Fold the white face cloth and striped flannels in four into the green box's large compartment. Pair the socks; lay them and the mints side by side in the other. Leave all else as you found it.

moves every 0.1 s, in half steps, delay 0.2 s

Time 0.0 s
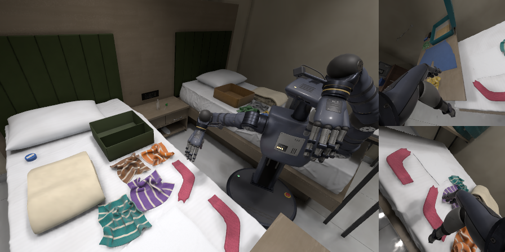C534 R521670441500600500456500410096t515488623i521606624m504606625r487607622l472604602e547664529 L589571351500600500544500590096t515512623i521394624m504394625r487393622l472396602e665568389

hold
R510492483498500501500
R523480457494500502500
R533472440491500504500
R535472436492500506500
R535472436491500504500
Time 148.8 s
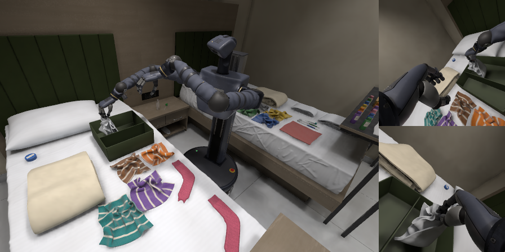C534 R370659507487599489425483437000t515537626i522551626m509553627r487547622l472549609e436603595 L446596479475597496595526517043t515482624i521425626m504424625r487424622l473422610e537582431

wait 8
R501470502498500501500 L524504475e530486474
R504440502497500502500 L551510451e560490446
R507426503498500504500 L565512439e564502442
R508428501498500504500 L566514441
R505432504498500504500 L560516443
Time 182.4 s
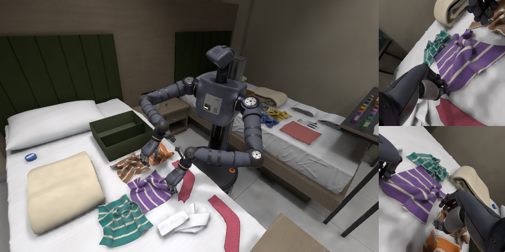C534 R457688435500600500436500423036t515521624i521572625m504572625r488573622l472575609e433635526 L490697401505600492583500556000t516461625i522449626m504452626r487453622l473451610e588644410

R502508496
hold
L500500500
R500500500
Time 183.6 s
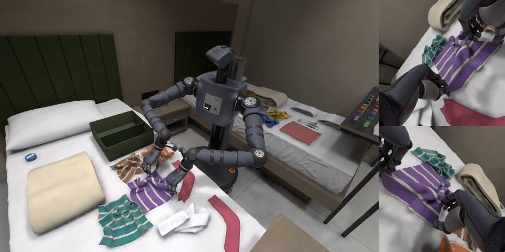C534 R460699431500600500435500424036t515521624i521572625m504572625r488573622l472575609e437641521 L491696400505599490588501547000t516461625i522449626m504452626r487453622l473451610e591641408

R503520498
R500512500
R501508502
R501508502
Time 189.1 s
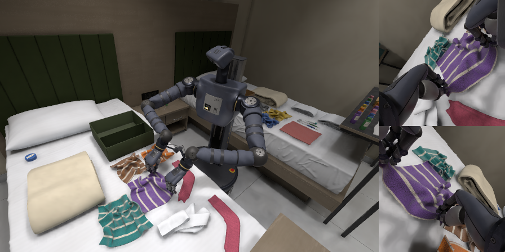C534 R460698431496600503436500423000t515538625i522553626m505552626r488547622l472549610e438641519 L490691397505599490588501547000t516461625i522449626m504452626r487453622l473451610e590639408

R485452496501500504500 L491464484
R484452494 L490464485498498504500
R484452494500500503500 L490464485
R484450494499500506500 L491462484500498503500
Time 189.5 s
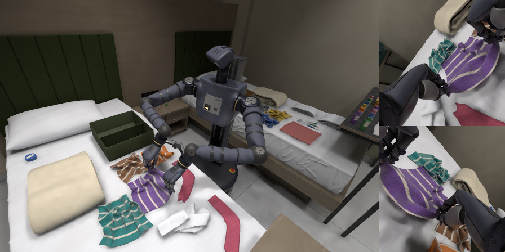C534 R457688430494600503436498423000t515538625i522553626m505552626r488547622l472549610e436635518 L488684394504599490588501548000t516461625i522449626m504452626r487453622l473451610e588636407

R485452496 L490462483498498501500
R484452494500500503500 L490464485498498501500
R483454493500500503500e496470498 L488462486498498504500e492478496
R481454491498500504500 L486460483496498505500
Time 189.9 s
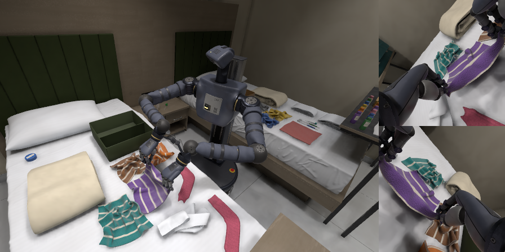C534 R454677428491600503436496423000t515538625i522553626m505552626r488547622l472549610e435630518 L486676390502599489587504549000t516461625i522449626m504452626r487453622l473451610e587633406

R481456487496500505500 L485458482496500505500
R480458485496500505500 L482456481496500505500
R478456483495500503500 L480456482496500505500
R478456483493500505500m500487493 L480456482497500507500
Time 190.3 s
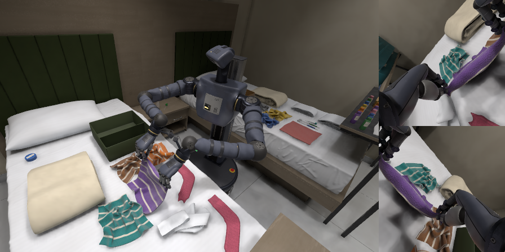C534 R449668426488599502436493424000t515538625i522553626m505552626r488547622l472549610e434625517 L483667387499599487586507550000t516461625i522448626m504452626r487453622l473451610e585628406

R480456485493500505500 L482456481497500507500
R480456485495500503500 L482456481496500505500
R477456485495500503500 L481456484496500505500
R477456485495500506500e499474498 L481456484496500505500
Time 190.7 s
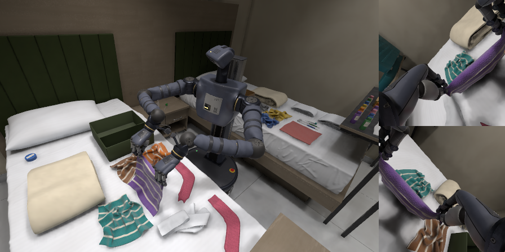C534 R445658423485599498436488424000t515538625i522553626m507552626r488547622l472549610e434621516 L478658382495599485586512550000t516461625i522448626m504452626r487453622l473451610e581625405

R481460487495500506500 L483460483497500507500
R490476493 L489476488
R496492498 L497490495498500501500
hold
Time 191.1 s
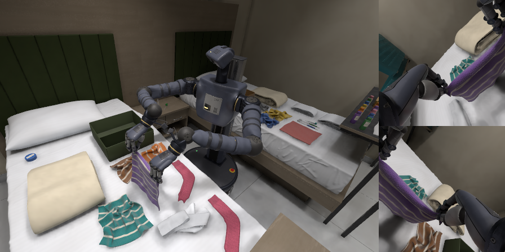C534 R440649419481598494437483424000t515538625i522553626m507553626r488547622l472549610e434616516 L474649379491598483585516550000t516461625i522448626m504452626r487453622l473451610e578622406

hold
R500500500
hold
hold
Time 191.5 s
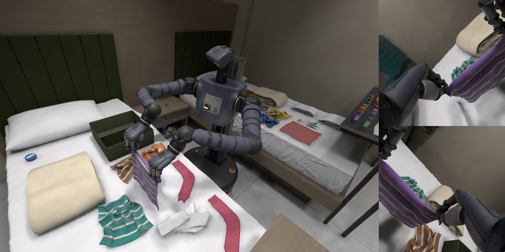C534 R439648419481598494437483424000t515539625i522553626m507553626r488547622l472549610e434616516 L473647378491598482585517550000t516461625i522448626m504452626r487453622l473451610e577621406

hold
hold
hold
hold
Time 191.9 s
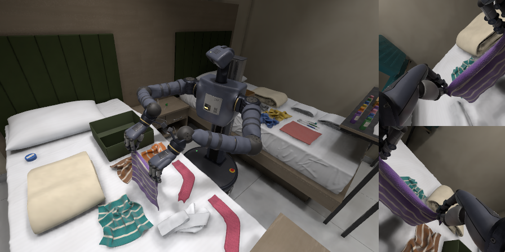C534 R439648419481598494437483424000t515539625i522553626m507553626r488547622l472549610e434616515 L473647378491598482585517550000t516461625i522448626m504452626r487453622l473451610e577621406

hold
hold
hold
hold
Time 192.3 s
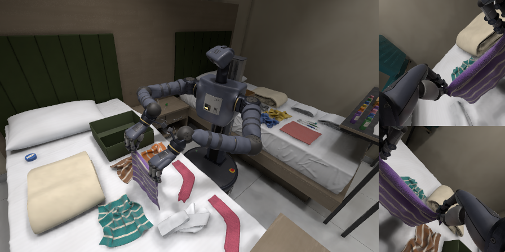C534 R439648419481598494437483424000t515539625i522553626m507553626r488547622l472549610e434616515 L473647378491598482585517550000t516461625i522448626m504452626r487453622l473451610e577621406

R491500491 L491502491e494494502
R481502484498500501500 L484504484500500503500e487492502
R479506481 L479504481e482500505
R480506482498500501500 L479504481498500501500e480502507
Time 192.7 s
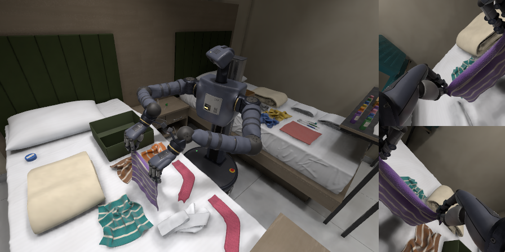C534 R439648418481598494437483424000t515539625i522553626m507553626r488547622l472549610e435616515 L473647378491598482585517550000t516461625i522448626m504452626r487453622l473451610e577621406

R480502482497500502500 L479502481497502502500
R480504482 L482504481
R479502481 L480502482500500503500
R482504481498500501500 L482504481
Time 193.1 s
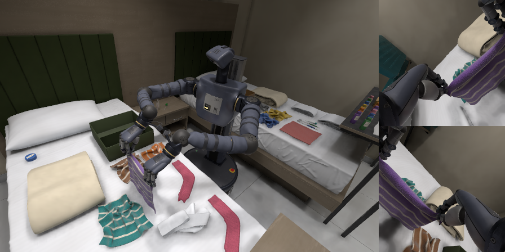C534 R435649414480598493437482425000t515539625i522553627m507553626r488547622l472549610e436617513 L469648373489598481585519549000t516461625i522448626m504452626r487453622l473451610e572620407

R491510491 L491510491498500501500
R502518503 L503516500
R507520507 L509520506498500501500
R510520507 L510522507
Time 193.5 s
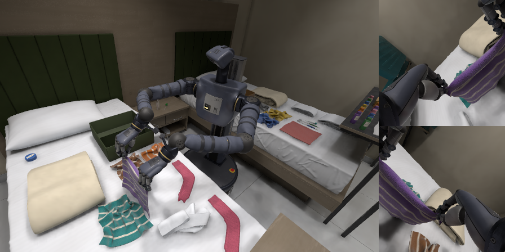C534 R430650410480598491437480425000t515539625i522553627m507553626r488547622l472549610e437617512 L465650370488597481585520549000t516461625i522449626m504452626r487453622l473451610e569621408

R514520512502500499500 L514522512502500499500
R520522518503500498500 L520522518502500496500
R524522520505500497500 L524522520504500495500
R525522522505500497500 L524522520504500495500
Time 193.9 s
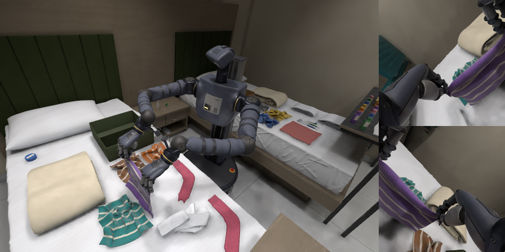C534 R433655412480598492437481425000t515539625i522553627m507553626r488547622l472549610e436620513 L467655371488597481585520549000t516461625i522449626m504452626r487453622l473451610e572624408

R524522520505500497500 L524522520504500495500
R524524520507500495500e497506507 L525522522503500493500
R525526522507500495500e497506507 L525526522503500493500
R529528524505500497500e497508507 L528530522504500495500
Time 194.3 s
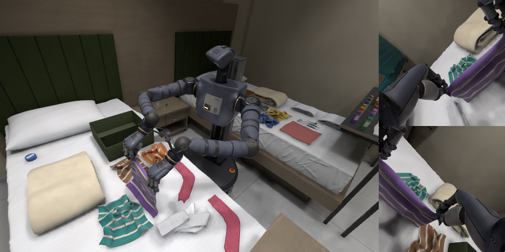C534 R438660417482598495437484424000t515539625i522553626m507553626r488547622l472549610e435622515 L472660376492598483585516550000t516461625i522449626m504452626r487453622l473451610e576626407

R527532525505500497500 L529532524504500495500
R527532525505500497500 L529532524504500495500
R529532524504500495500 L527532525504500495500e522504497
R529532524505500494500 L529532524503500493500e525502497
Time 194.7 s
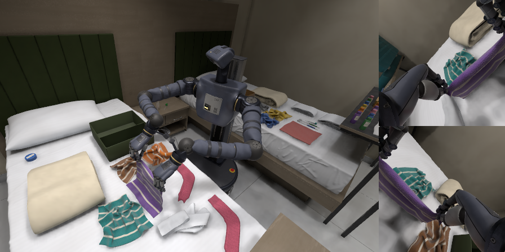C534 R444666422485599499436489424000t516538625i522553626m507552626r488547622l472549610e435624516 L478666381496599485586511550000t516461625i522449626m504452626r487453622l473451610e581629406

R529532524507500495500 L529530524503500493500e522510499
R529532524505500497500 L529532524505500494500
R529532524505500497500 L529532524504500495500
R528532526507500495500 L529532524504500495500
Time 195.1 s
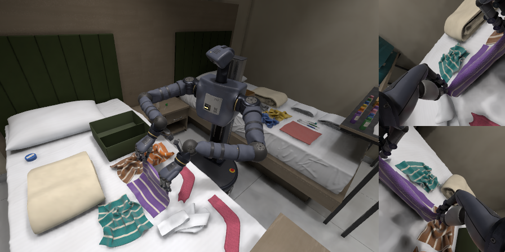C534 R450673427489599502436494423000t516538625i522553626m507552626r488547622l472549610e435628518 L485673386500599487586507550000t516461625i522449626m504452626r487453622l473451610e587631406

R529530524505500497500 L529532524503500493500
R526530523505500497500 L526530523503500493500
R516518516 L516518513
L506506505
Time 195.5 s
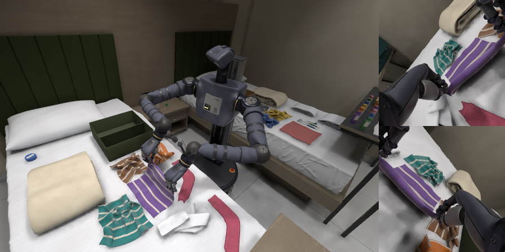C534 R457680432491599506436499423000t516538625i522553626m507552626r488547622l472549610e435632519 L491680391504599490586502550000t516461625i522449626m504452626r487453622l473451610e591634406

R500500500 L501500502
hold
hold
hold
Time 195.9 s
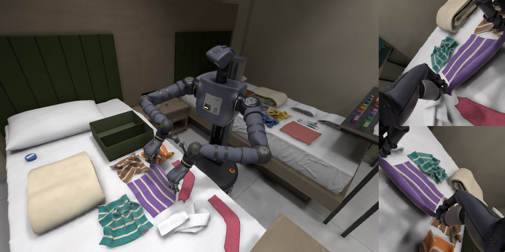C534 R459683434492599507436500423000t516538625i522553626m507552626r488547622l472549610e435633519 L493682393505599490586500551000t516461625i522449626m504452626r487453622l473451610e593635406

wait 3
R490506493 L491506494
R481512487499500498500 L484512487501498502500
R476514483e500500500 L481514484503496500500
R476512483e499494498 L481512484503496500500
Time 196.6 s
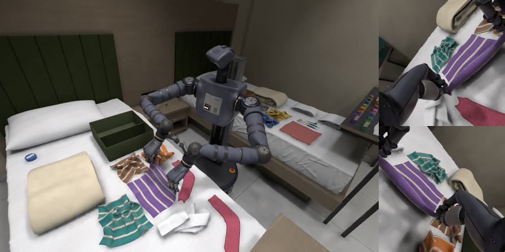C534 R459683434492599507436500423000t516538625i522553626m507552626r488547622l472549610e435633519 L493682393505599490586500551000t516461625i522449626m504452626r487453622l473451610e592635406

R478510483499498498500 L480510485501496502500
R478512483 L482512485500496500500
R478516483 L482516485500496500500
R480518485500500497500 L482518485502498499500
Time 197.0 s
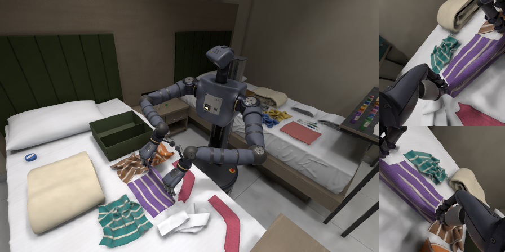C534 R453686430493600506436501423000t516538625i522553626m507552626r488547622l472549610e436633519 L488686389505600493585500553000t516461625i522449626m504452626r487453622l473451610e587636407

R480518485502500496500 L484518487503498498500
R481518484 L484518487503496498500
R481518484500500497500 L484518487
R480518485502498496500 L484518484502498499500
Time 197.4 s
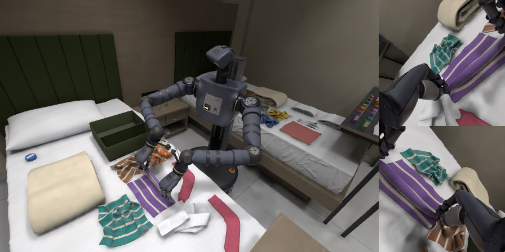C534 R449690426496600507437503423000t516538625i522553626m507552626r488547622l472549610e436635517 L484689386506600494584498555000t516461625i522449626m504452626r487453622l473451610e582638408

R481518484 L484518484503498498500
R482520485502500499500 L485518486503496498500
R484518487500500497500 L488518489
R486516490500498497500 L489516491502498499500
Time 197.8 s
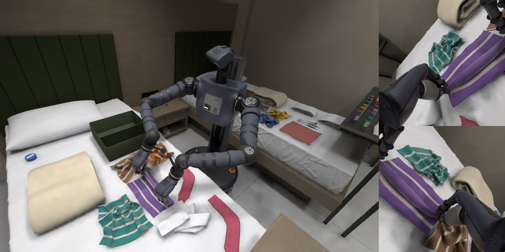C534 R445694423498600509437505422000t516538625i522553626m507552626r488547622l472549610e438636515 L481694383508600497582495557000t516461625i522449626m504452626r487453622l473451610e577639410

R489516491 L490516493e481496504
R488516489502500499500 L491516491502498499500e481496504
R488516489500498497500 L490514490502498499500
R489516491500498497500 L491516491502498499500
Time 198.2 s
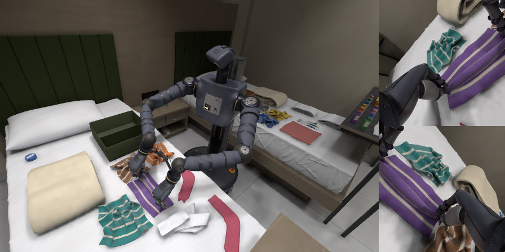C534 R442698420499600509438507422000t516538625i522553626m507552626r488547622l472549610e439637514 L478697381509600499581493558000t516461625i522449626m504452626r487453622l473451610e572639411

R489516491 L490516493502498499500
R489514491502498499500 L490516493502498499500
R491508494
hold
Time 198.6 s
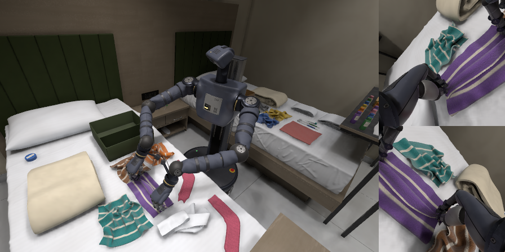C534 R439701418501599510439509421000t516538625i522553626m507552626r488547622l472549610e441639512 L476701380510599500580492559000t516461625i522449626m504452626r487453622l473451610e568640413

R501500502
L502500499
hold
Rt505544475m498488494 Lt505457475m501512493
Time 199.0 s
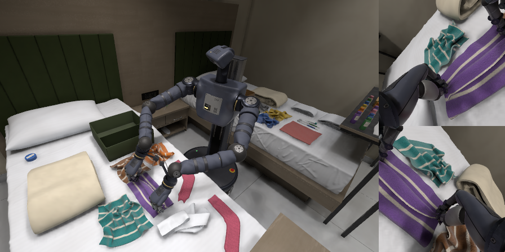C534 R438702417501599511440509421000t516538625i522553626m507552626r488547622l472549610e442639511 L475702379510599501580491559000t516461625i522449626m504452626r487453622l473451610e567640414

R499498498t503531484i497485493m498495496r499506501l499506501 L500498500t503470485i498514493m500503496r499493501l498494501
Rt501504496i499505499m498511499r499516501l498516501 Lt500497497i499492500m500488500r499484501l497482501
R499496498t500483499i500518500m499517500r500524500l500524500 L499496498t499518500i500480500m500478501r500476500l499475500
Rt501478500i501520499m499515500r500517499l501520499 Lt498523500i496476500m500475501r500483499l501480499
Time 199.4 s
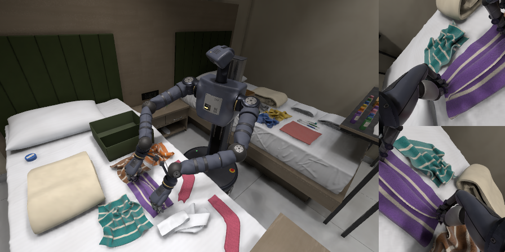C534 R438702417501599511440509421000t515538625i521554627m505552625r487548622l472550610e442639511 L475702379510599501580491560000t516461625i523449626m504451625r487452622l472450610e567640414

R500496500t500478501i500518499m500515501r501508499 L497496500t499522500i497482498m500484499r501491499
R500496500t500491500i500507499m500508500r501506499l501506499 Lt500508500i498493499m500493499r501494499l501496499
R499496498t500499500m500504500 L499496498t500501500i500500499m500499500
Ri500499500r500504500 L499496498
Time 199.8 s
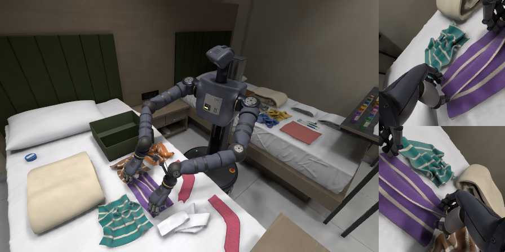C534 R438702417501599511440509421037t515520624i521573626m504570625r487570622l472574610e442639511 L475702379511599501580491560039t515480625i521426626m504426626r487430622l472425610e567640414

R499498498 Li500501500
R499496498 L498496501
R498494497497500500500 L496494498
R494492495 L494490495500500503500
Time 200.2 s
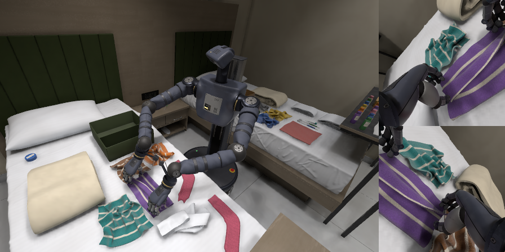C534 R437701417501599511440509421041t515519624i521575625m504575625r488575622l472577609e442639511 L475701378511599501580491560041t515481625i521425625m504425626r488426621l472424609e566640414

R491490494498500501500 L491490491
R491490491497500502500 L491492491497500502500
R493490490 L493492493
R493490493498500501500 L494490495498500501500
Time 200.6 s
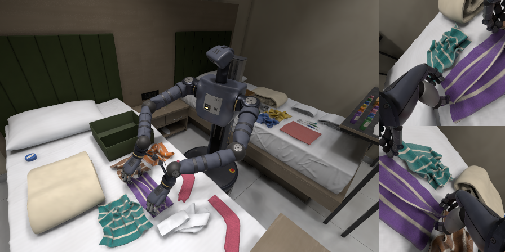C534 R436699415501600509440508421041t515519624i521575625m504575625r488575622l472577609e442638511 L473699377509600500580493560041t515481625i521425625m504425626r488426621l472424609e565639414

R493490493497500502500 L493490493500500503500
R493490493 L491492491498500504500
R491490491500500503500 L491490491
R493488493500500503500 L494488492498500501500
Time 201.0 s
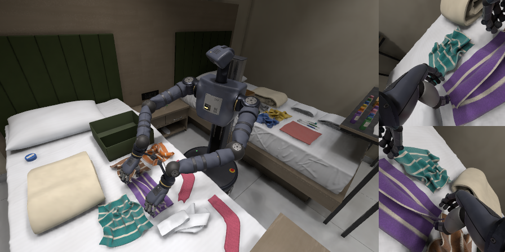C534 R434698414500600507439505421041t515519624i521575625m504575625r488575622l472577609e442637510 L471697375507600499580495560041t515481625i521425625m504425626r488426621l472424609e564638414

R494480499497500502500e492486503 L501478494500502503500
R495470506497498502500 L505468497498502504500
R496462508497498502500 L508462497497502502500
R497462507498496501500 L508462497498504501500
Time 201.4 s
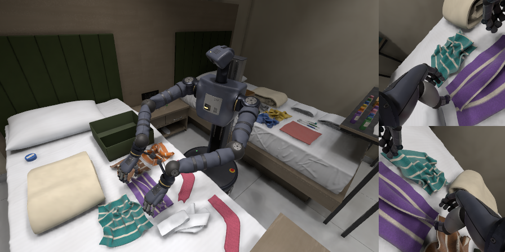C534 R433694413498600506440503420041t515519624i521575625m504575625r488575622l472577609e441635509 L471694374506600498581497559041t515481625i521425625m504425626r488426621l472424609e564637414

R497464507498496501500 L508464497500504503500
R500464510498496501500 L510464497
R508464521498496501500 L522466504498504501500
R516468533500496500500 L535468512498506501500
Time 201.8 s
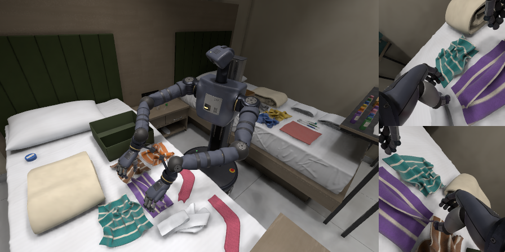C534 R432686414496600504442501419041t515519624i521575625m504575625r488575622l472577609e439632512 L472686373504600496582499557041t515481625i521425625m504425626r488425621l472424609e567635412

R519470538500494500500 L543470516500506500500e555486481
R521468537500494500500 L544470518502506499500
R522468538500494500500e481482533 L542468517502506499500
R520472535502494499500e483480532 L540470516500506500500
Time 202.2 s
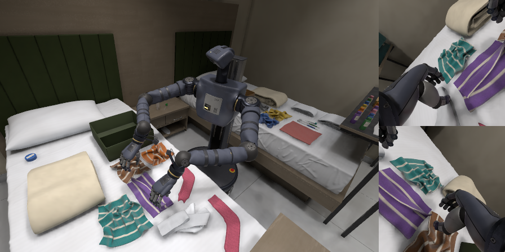C534 R435679421496600503445500416041t515519624i521575625m504575625r488575622l472577609e435630519 L480678375503600495584500554041t515481625i521425625m504425626r488425621l472424609e577632408

R513484522502496499500 L526482509500504500500
R505494507
hold
hold
